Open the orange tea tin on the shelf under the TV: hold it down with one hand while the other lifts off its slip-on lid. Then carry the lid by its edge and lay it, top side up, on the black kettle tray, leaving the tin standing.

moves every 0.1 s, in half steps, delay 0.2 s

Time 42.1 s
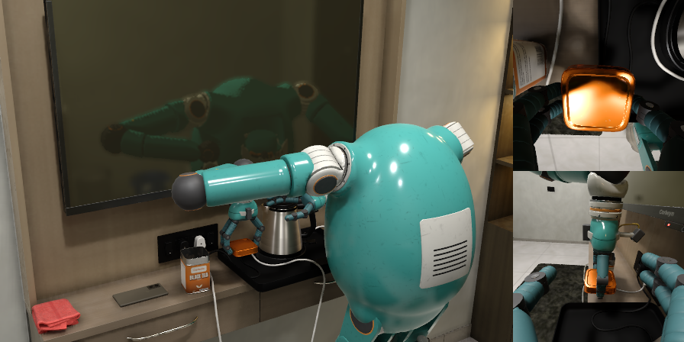C518 R524667685411509455454485588099t500441646i512557647m488558647e641658753 L497697670499600501588500547074t500545645i512453646m488453646e462634606

R572484545500492512500 L582546510
R559490533501494508500 L576540509500496500500
R533494518501496504500 L561530504
L543522503
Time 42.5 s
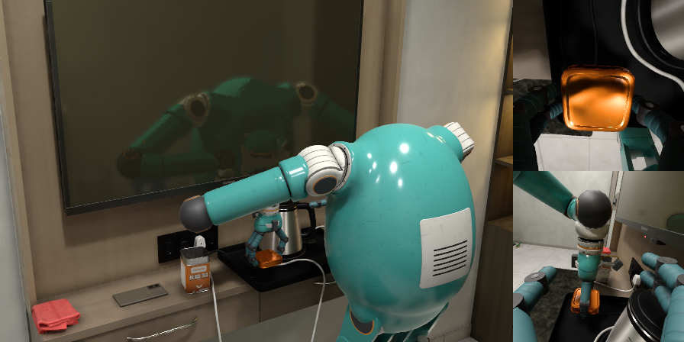C518 R541662695414502449450480584099t500441646i512557647m488558647e661653753 L515707673499600501586500550074t500545645i512453646m488453646e467653618

L522512501
hold
hold
hold
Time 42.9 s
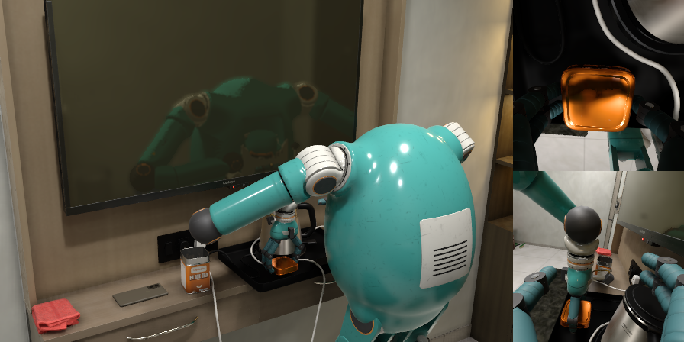C518 R544662696414501448449479584099t500441646i512557647m488558647e663653753 L523711673499600501586500551074t500545645i512453646m488453646e469658622

L497508492
L496518486
L499524490
L499528496
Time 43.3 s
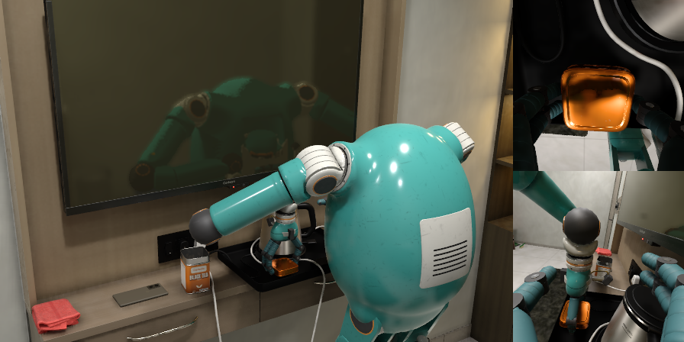C518 R544662696414501448449479584099t500441646i512557647m488558647e663653753 L523713672499600501586500551074t500545645i512453646m488453646e469658619

L500526500
L500520500
L500514500
L500510500
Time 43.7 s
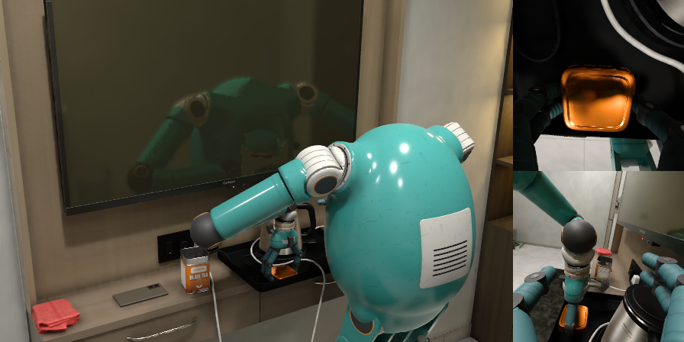C518 R544662696414501448449479584099t500441646i512557647m488558647e663653753 L523718671499600501586500551074t500545645i512453646m488453646e471660618

L500510500
hold
L500510498
hold
Lt500464491i500531495m500531495
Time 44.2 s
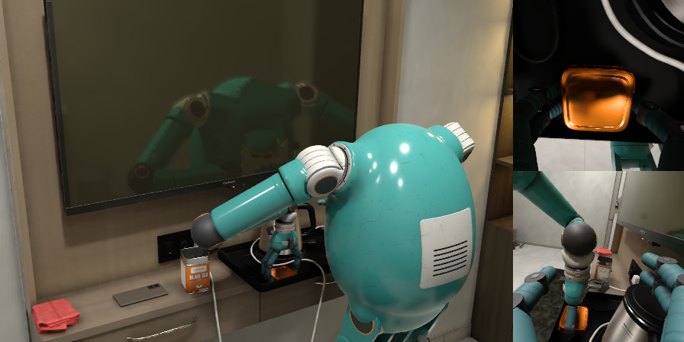C518 R544662696414501448449480584099t500441646i512557647m488558647e663653753 L523718672499600501586501551074t500544645i512453646m488453646e471660618

L500506498t500487499i500511500m500511500
L500504498t500501500i500499500m500499500
Lt500502500i500498500m500498500
Lt500502500i500496500m500496500
L500502498t500503500i500496500m500495500
R500500500 L500500500t500512500i500488500m500488500
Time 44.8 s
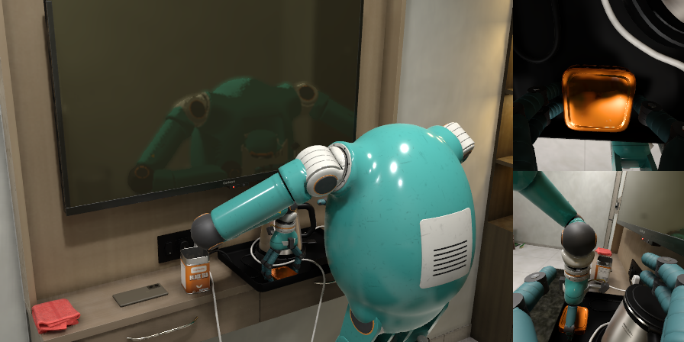C518 R544662696414501448449479584099t500441646i512557647m488558647e663653753 L523718671499600501586501551079t500548645i512451646m488452646e471660618

L498484502t500513500i500487500m500487500
L493464505t500508500m500488500
L481442506t500502501i500500499m500499501
L465428507t500499501i500504500m500504501
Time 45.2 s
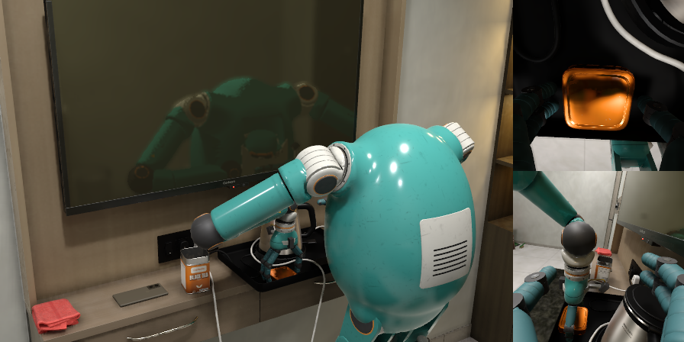C518 R544662696414501448449479584099t500441646i512557647m488558647e663653753 L523716672499600501586500551101t500559645i512440647m488440646e470659619

L448430505
L438436502t500499500i500502500m500504500
L444446501
L456460502i500501500
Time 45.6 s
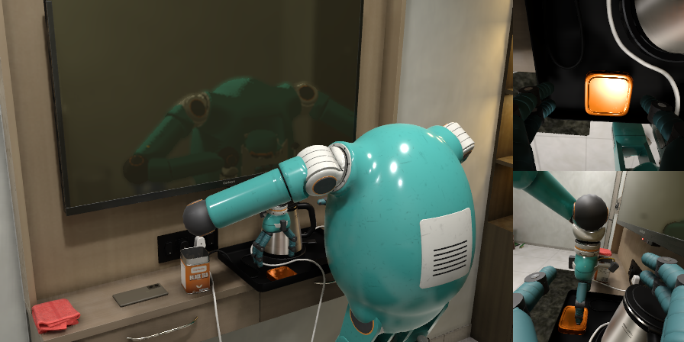C518 R544662696414501448449479584099t500441646i512557647m488558647e663653753 L514701673499600501586500551099t500559646i512442647m488442647e464645616

L476478501
hold
hold
hold
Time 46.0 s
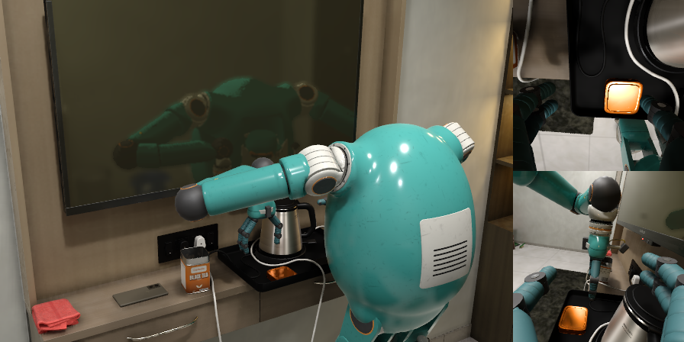C518 R544662696414501448449479584099t500441646i512557647m488558647e663653753 L506694673499600501586500551097t500558646i512443646m488444647e462638612

L500500500
hold
hold
hold
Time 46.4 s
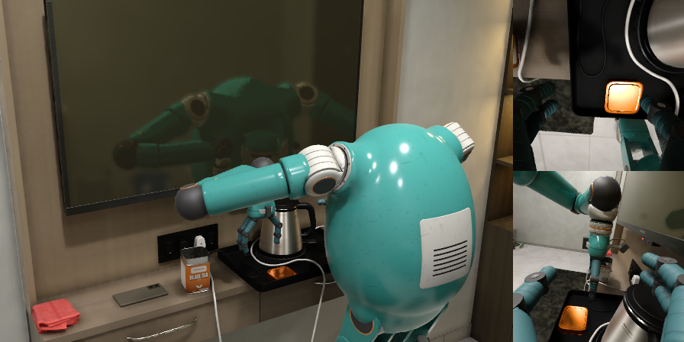C518 R544662696414501448449479584099t500441646i512557647m488558647e663653753 L506694673499600501586500551097t500558646i512443646m488444647e462638613

hold
hold
hold
hold
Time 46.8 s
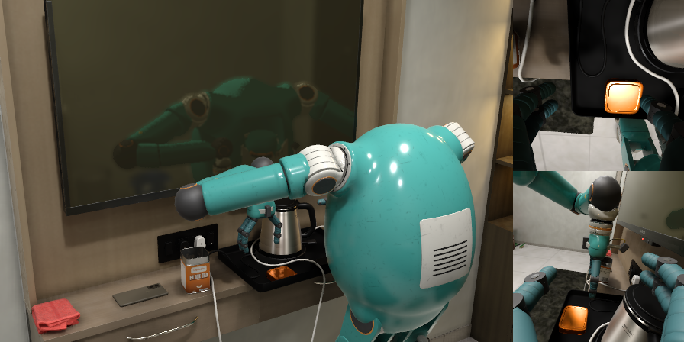C518 R544662696414501448449479584099t500441646i512557647m488558647e663653753 L506694673499600501586500551097t500558646i512443646m488444647e462638613

done
